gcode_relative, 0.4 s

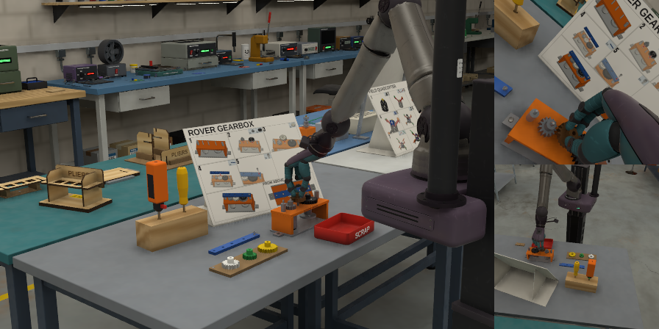R 587 -27 984, 0 0 -100, 97 25 0, 7, tips 16 34 124, 25 55 125, 6 56 126, -10 40 60, -21 39 54. Base. Camera -861 1145 1523, 80 -55 -24, -57 -82 -2

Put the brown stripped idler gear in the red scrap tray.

G91 G1 X-12.0 Y-6.2 Z26.1 A0.0 B0.0 C0.0 S0.0
M100 (thumb) -1.2 2.9 -1.1
M100 (middle) 0.3 -1.1 0.0
M100 (ring) 0.1 0.9 -3.1
M100 (little) -0.5 1.4 -2.3
